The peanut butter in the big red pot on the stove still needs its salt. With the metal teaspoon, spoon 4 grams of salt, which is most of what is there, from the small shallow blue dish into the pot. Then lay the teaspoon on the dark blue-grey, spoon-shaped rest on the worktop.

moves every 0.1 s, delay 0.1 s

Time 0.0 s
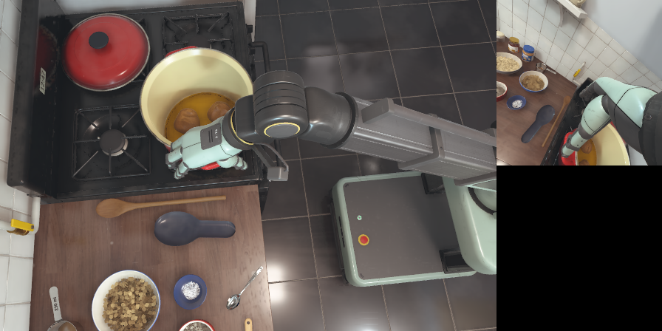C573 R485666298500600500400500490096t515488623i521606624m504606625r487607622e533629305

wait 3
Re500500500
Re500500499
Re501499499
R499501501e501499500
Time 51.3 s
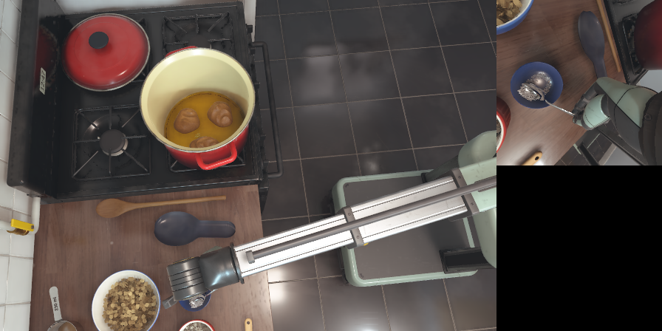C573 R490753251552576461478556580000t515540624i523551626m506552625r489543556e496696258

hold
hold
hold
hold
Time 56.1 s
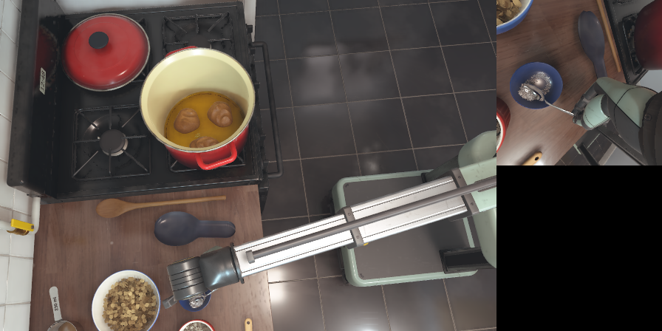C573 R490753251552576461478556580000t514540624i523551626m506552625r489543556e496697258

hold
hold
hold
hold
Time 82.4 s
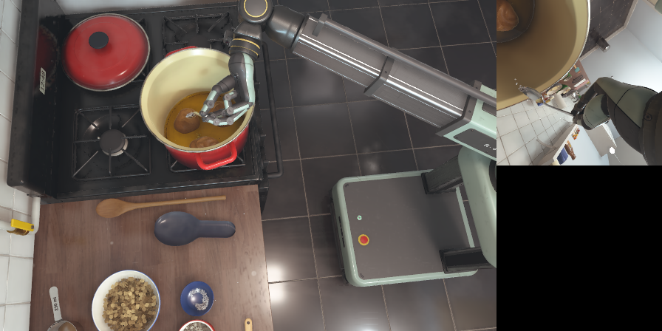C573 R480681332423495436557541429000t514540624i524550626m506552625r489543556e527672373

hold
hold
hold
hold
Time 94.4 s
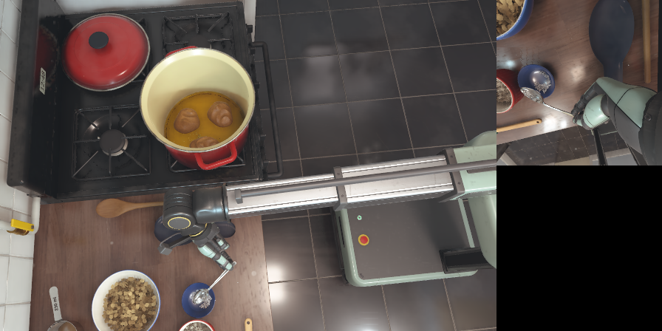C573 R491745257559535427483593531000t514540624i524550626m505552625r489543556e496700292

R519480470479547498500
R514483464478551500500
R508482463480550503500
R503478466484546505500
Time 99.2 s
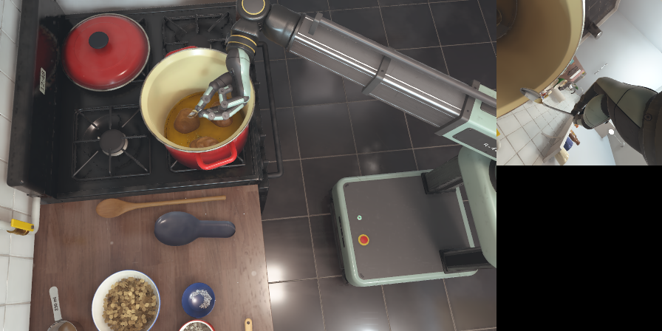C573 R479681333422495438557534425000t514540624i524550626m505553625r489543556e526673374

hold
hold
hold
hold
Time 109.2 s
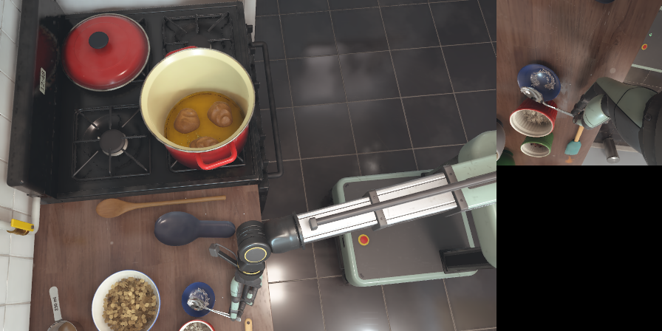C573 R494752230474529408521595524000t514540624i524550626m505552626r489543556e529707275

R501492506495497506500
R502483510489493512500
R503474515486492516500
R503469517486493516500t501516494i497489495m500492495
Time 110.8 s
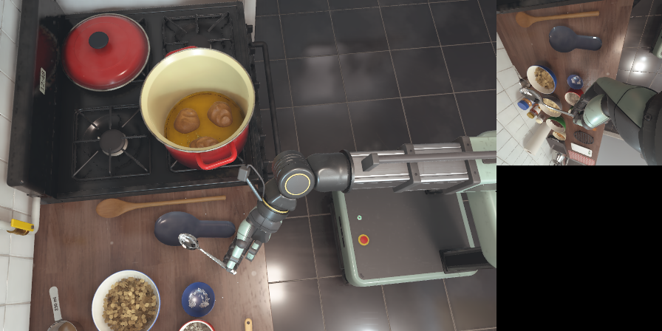C573 R492700263446504416496600507000t514540624i524549625m505552625r489543556e549673305

R497476585498511498500
R497481585497510496500
R497484582496508493500
R498485578494507489500
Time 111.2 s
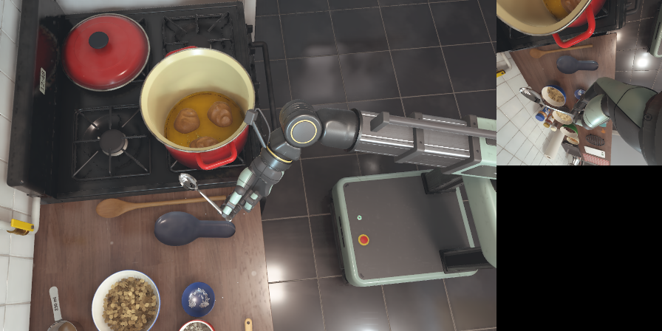C573 R491692290436504423500600505000t514540624i524549625m505552625r489543556e550667325

R498484572491505484500
R497482564487504480500
R495482554479503476500
R492483544470504473500
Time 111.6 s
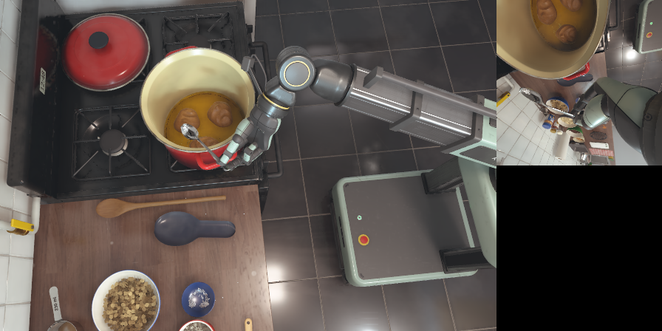C573 R490687313433508427518598494000t514540624i524549625m505552625r489543556e543660345

R488486536462505471500
R485489532458506471500
R483492528458507472500
R483493526461507474500
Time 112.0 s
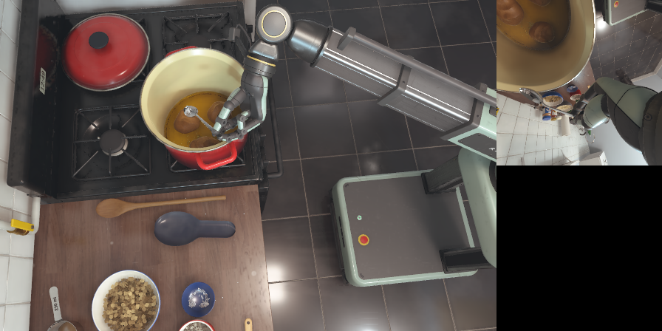C573 R486683325429501429546577456000t514540624i524549625m505552625r489543556e533664364

R483495522466507477500
R485496519470507480500t502517494
R489498512480506486500
hold
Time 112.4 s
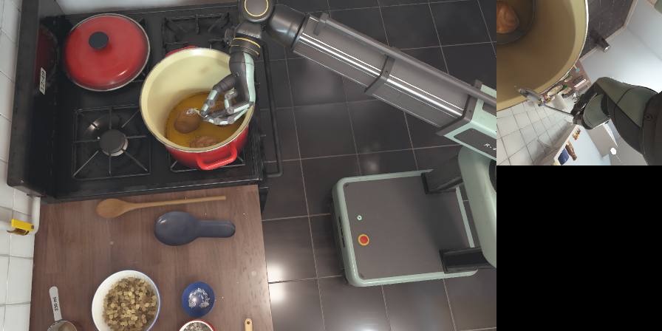C573 R480681332423496436557541429000t514540624i524549625m505552625r489543556e527672373

hold
hold
R499499500499500500500
hold
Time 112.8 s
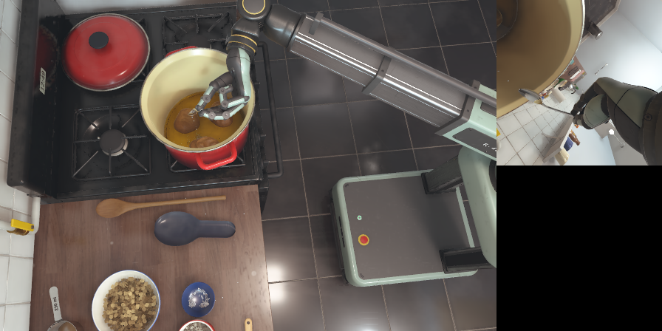C573 R479681333422495438557534425000t514540624i524549625m505552625r489543556e527673374

hold
hold
hold
hold
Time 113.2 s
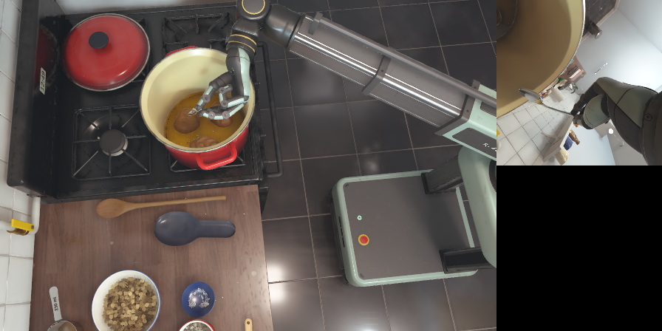C573 R479681333422495438557534425000t514540624i524549625m505552625r489543556e526673374

R500500499
hold
hold
Rt503517493
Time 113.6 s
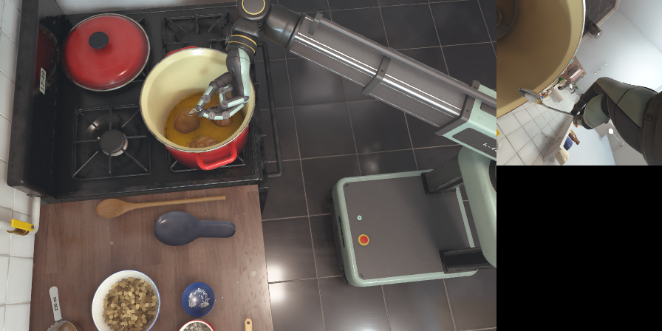C573 R479681333422495438557534425000t514540624i524549625m505552625r489543556e527673374

hold
hold
hold
hold
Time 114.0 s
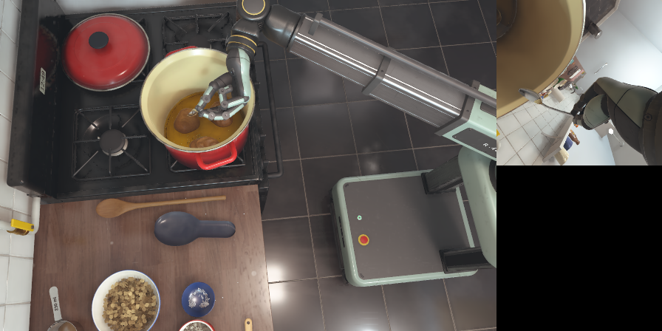C573 R479681333422495438557534425000t514540624i524549625m505552625r489543556e527673374

hold
hold
hold
hold
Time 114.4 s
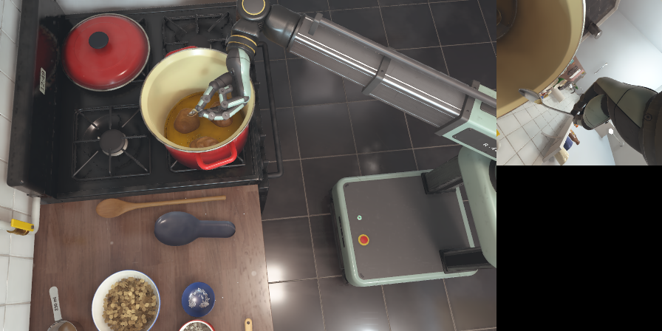C573 R479681333422495438557534425000t514540624i524549625m505552625r489543556e527673374

hold
hold
hold
hold
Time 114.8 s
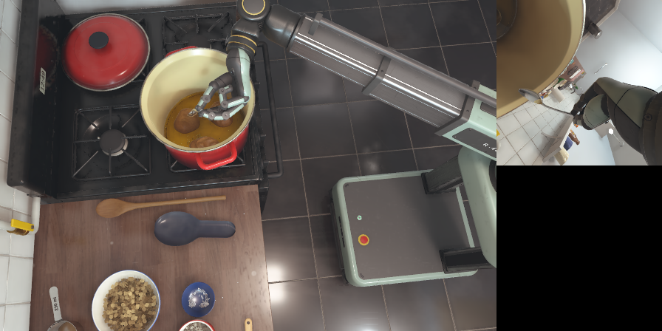C573 R479681333422495438557534425000t514540624i524549625m505552625r489543556e527673374

R503493487508499505500
R507488473515497510500
R511488458523494514500
R513494448529490515500
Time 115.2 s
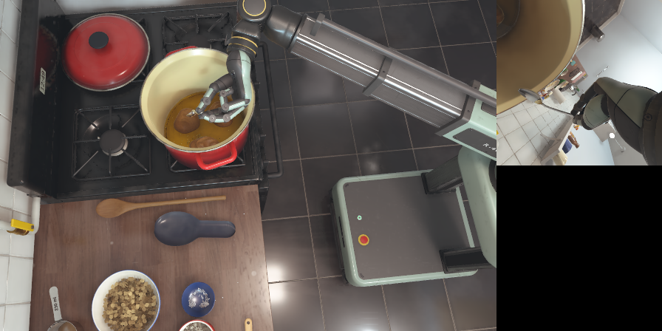C573 R480679328423496436556544430000t514539624i524549625m505552625r489543556e528667367

R514505438536483516500
R515515429541476516500
R516521424545470515500
R516522422547465512500
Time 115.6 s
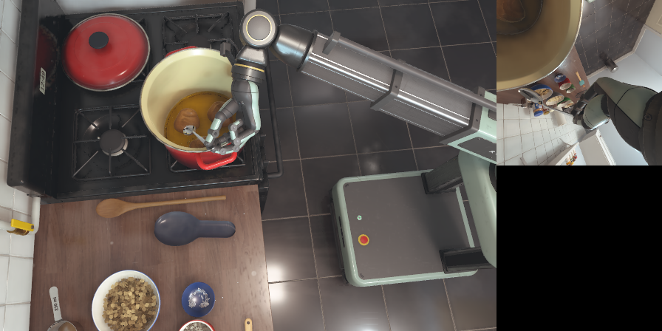C573 R486681308436510424554576465000t514540624i524549625m505552625r489543556e528657344

R514524426546464507500
R511528431543464503500
R508537436541466500500
R506546440540466499500
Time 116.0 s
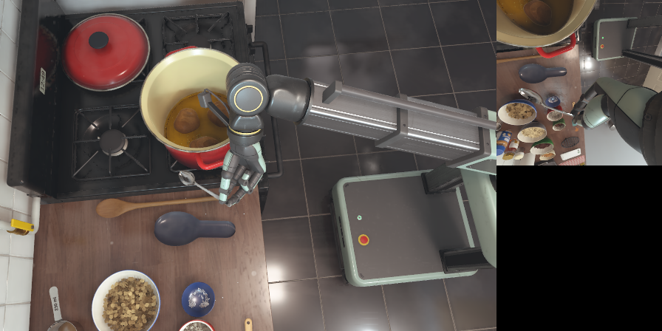C573 R492691284466546418548584527000t514539624i524549625m505552625r489543556e522651311

R505554443540466498500
R503557447540467497500
R500556453539468496500
R496552458539469494500
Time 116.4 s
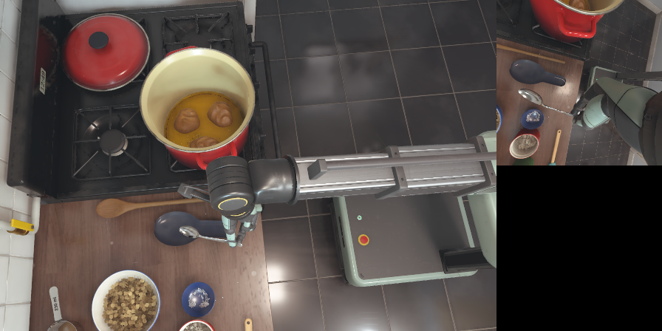C573 R495710266495579438529560575000t514539624i524549625m505552625r489543556e517660276

R492549463540469492500
R489548465541468490500
R488545471540469489500t503518493i496489495
R488541476538471489500
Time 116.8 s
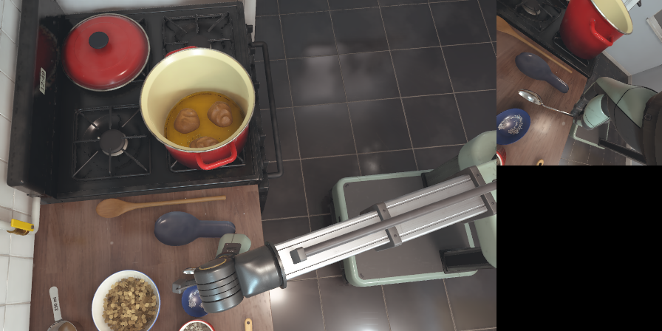C573 R494727256518597481500519598000t514539624i524549625m505552625r489543556e511677244

R489534484533475490500
R490528490528479491500
R492524495522483492500
R494522497517487494500
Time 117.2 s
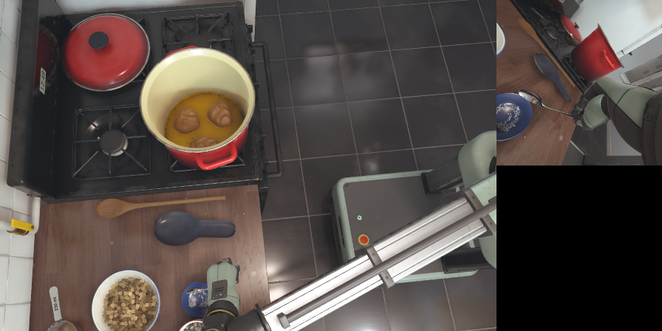C573 R491738252528593523473485595000t514540624i524549625m505552625r489543556e510695225

R496522499510492496500
R498522500505496498500
R499519501
R500515501
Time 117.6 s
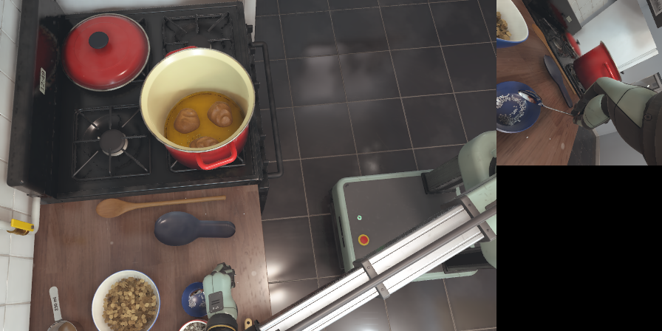C573 R490745251529588536463475590000t514540624i524549625m505552625r489543556e510704222

R499510501499499500500
R498506502498498499500
R496503503497496497500
R494501504496494494500
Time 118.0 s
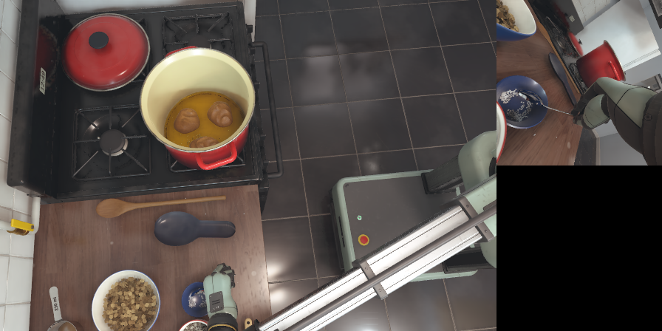C573 R489748251529589536462476589000t514540624i524549625m505552625r489543556e510706222

R491500505495491493500
R489499506495488492500
R488498507496485492500
R487497507497482493500
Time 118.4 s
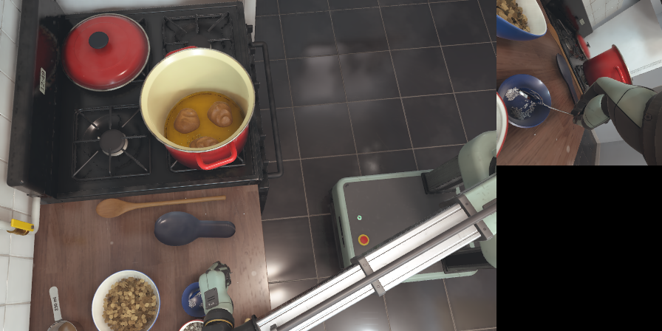C573 R487749253533588535451484586000t514540624i524549625m505552625r489543556e509705225

R486496507499479493500
R484496508500476493500
R481496507502472493500
R479495507503468493500
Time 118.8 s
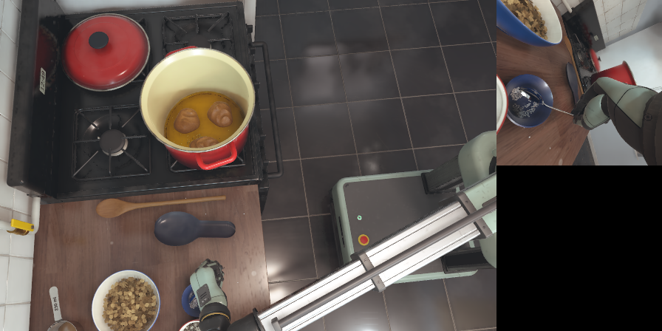C573 R482748255531585542431490572000t514540624i524549625m505552625r489543556e510703228

R477495505503465493500
R476496504503464494500
R475497502502463494500
R475498500501463494500
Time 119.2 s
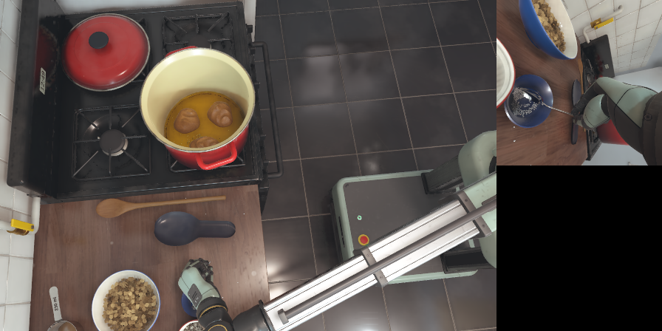C573 R474746257519582554409494541000t513540624i524549625m505552625r489543556e513702233

R474499498500463493500
R474499496500464492500
R476500493500466491500
R479500491501470491500
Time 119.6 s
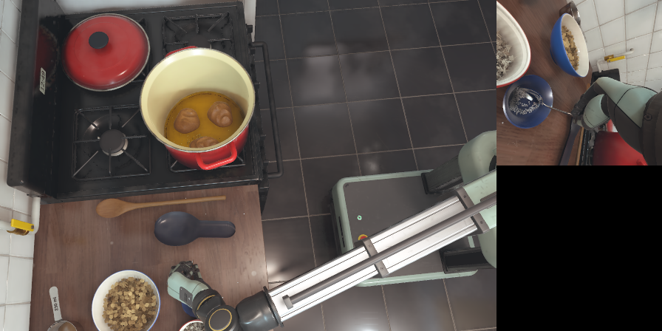C573 R465746256503580560400503501000t513540624i524549625m505552625r489543556e514700240

R484500493500477492500
R490501496499484493500
R498504502495494494500
R504507508491503494500
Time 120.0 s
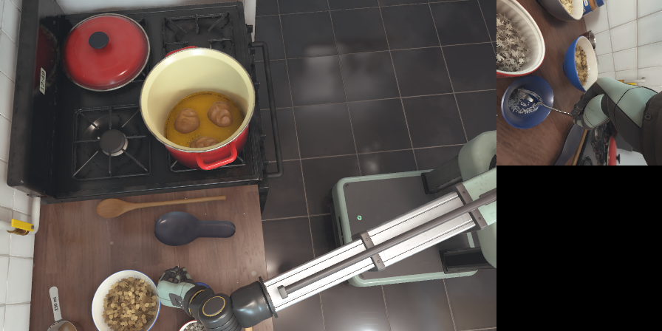C573 R460746253495580560404512476000t513540624i524549625m505552625r489543556e511699243

R509509513488510494500
R512510515488515493500
R514506512493517489500
R514502509499518485500
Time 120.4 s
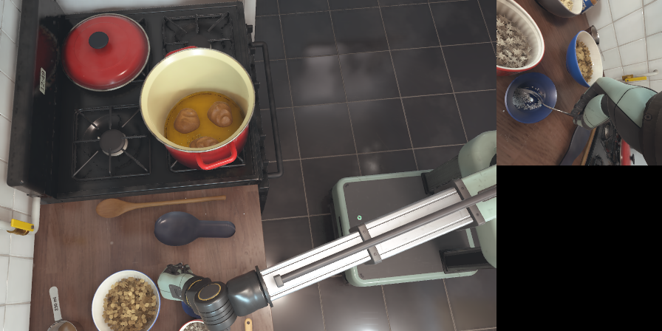C573 R463750257507586550403517485000t513540624i524549625m505552625r489543556e509698248

R512498506503520480500
R511496506504521477500
R511498507502523477500
R512500509499524480500
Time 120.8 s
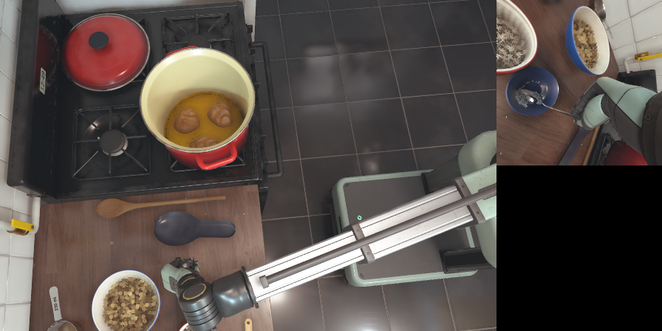C573 R468749259535581547407537506000t514540624i524549625m505552625r489543556e497695246

R514502510496526484500
R516503511493527486500
R517503512489528488500
R518504513486528489500
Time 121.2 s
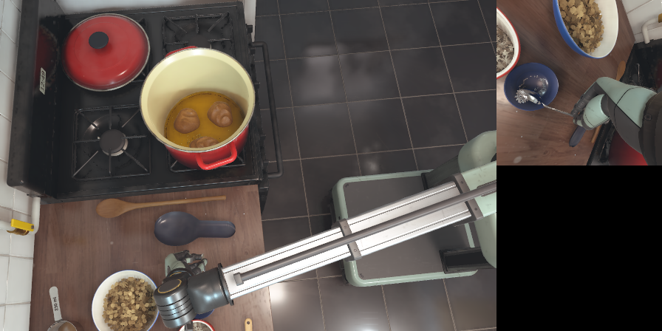C573 R474750261561574530421554529000t514540624i524549625m505552625r489543556e488695251

R519505512483527489500
R519507510481526489500
R519508508479524489500
R519507505478524490500t504518493i496488495m500493496
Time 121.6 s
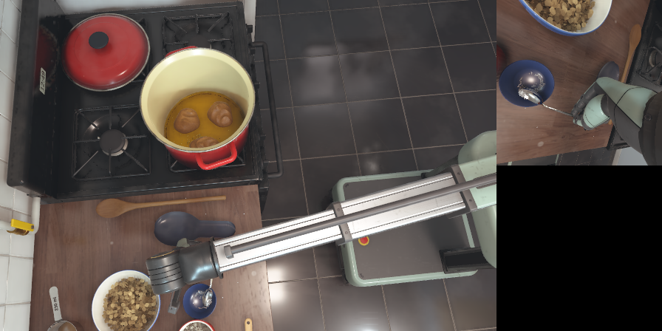C573 R481752263573568496439569539000t514540624i524549625m505552625r489543556e486697266

R519503501478526490500
R518497497479528490500
R516492493481528490500
R514490492484526490500
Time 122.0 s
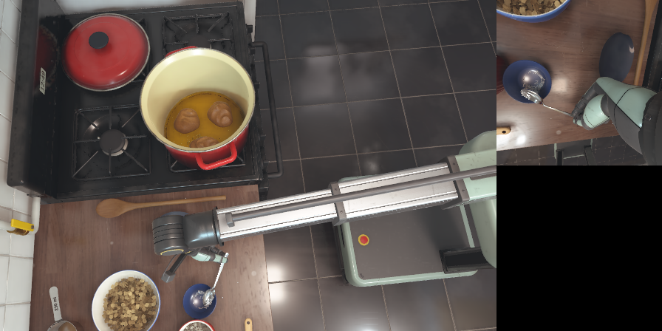C573 R487752262574554460458584536000t514540624i522550626m505552625r489543556e488700281

R509492493489519492500
hold
hold
hold
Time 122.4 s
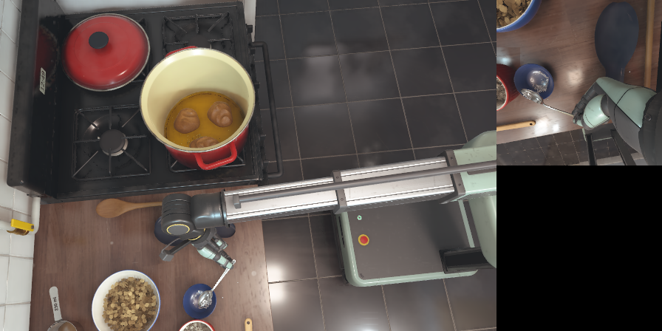C573 R489750259568542440473590533000t514540624i522550626m505552625r489543556e490701287

hold
hold
hold
R509490495495512497500
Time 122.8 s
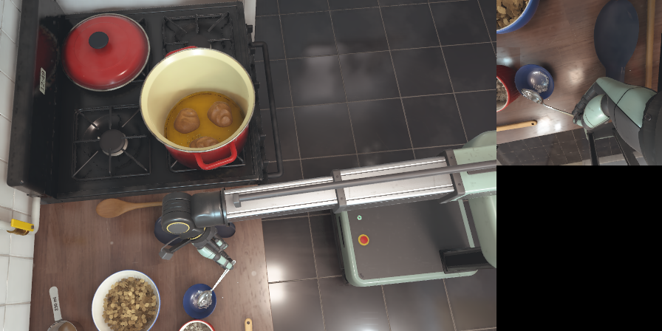C573 R489750259568542440473591533000t514540624i522550626m505552625r489543556e490702287

R517482489490525494500
R524475483485537492500
R524475477482543493500
R519478470480548496500
